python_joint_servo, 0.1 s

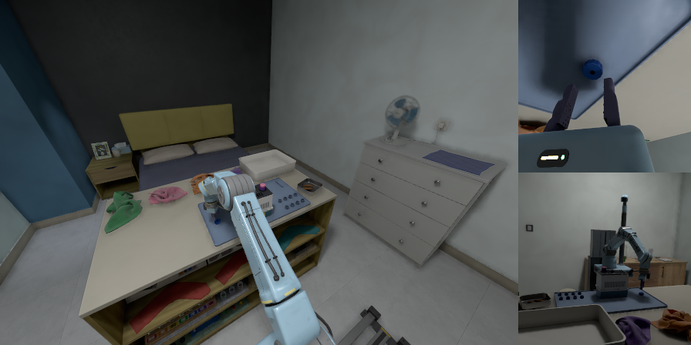R joints 5 58 8 67 -26 65 -63, 713 -8 65, 0 0 -100, -76 66 0, 41. Torso joints 516. Base. Camera 17 138 729, 74 -44 -50, -51 -86 0
arm.servo_j([0.083, 1.018, 0.142, 1.163, -0.454, 1.138, -1.091])
arm.gripper.move(0.041)
torso.move(0.516)
base.move(0.000, 0.000, 0.000)

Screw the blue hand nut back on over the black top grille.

arm.servo_j([0.083, 1.020, 0.143, 1.156, -0.454, 1.145, -1.093])
